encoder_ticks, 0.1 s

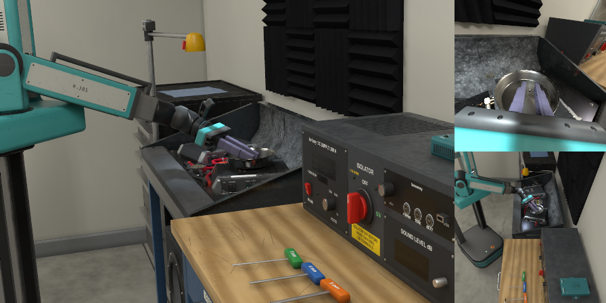R joints -59 68 46 -76 -52 -80, 569 453 903, 91 2 -40, 3 -100 0, 22. Torso joints 704. Camera 1457 -1222 1340, -49 84 -22, 87 49 -5
1382,2821,46,1179,1455,1138,22,704

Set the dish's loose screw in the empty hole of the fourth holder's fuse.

1381,2821,46,1180,1454,1139,18,704
